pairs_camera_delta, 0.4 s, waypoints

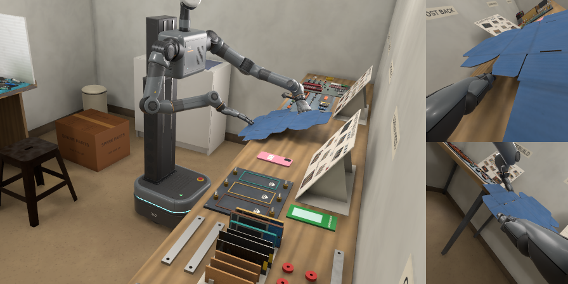R 125 -88 2093, 14 90 41, 99 -11 -10, 28, tips 58 103 74, 33 143 97, 6 153 101, -22 144 97. L 520 -109 2127, -2 97 23, -36 -22 90, 28, tips 58 -103 74, 33 -143 96, 6 -153 101, -22 -144 97. Base. Camera 1574, 7 -90 -43

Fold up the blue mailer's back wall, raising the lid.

R: position x=-1 y=-15 z=-6 rotation rx=+0.1 ry=-0.1 rz=+0.2 grip=-1 thumb thumb_x=+0 thumb_y=+1 thumb_z=+0 index index_x=+0 index_y=-1 index_z=+1 middle middle_x=+0 middle_y=-1 middle_z=+1 ring ring_x=+0 ring_y=-1 ring_z=+0 | L: position x=-10 y=+4 z=-11 rotation rx=-0.1 ry=+0.0 rz=+0.0 grip=-1 thumb thumb_x=+0 thumb_y=+0 thumb_z=+0 index index_x=+0 index_y=+0 index_z=+0 middle middle_x=+0 middle_y=+0 middle_z=+0 ring ring_x=+0 ring_y=-1 ring_z=+0 | base forward=+0 left=+0 turn_left=+0.0
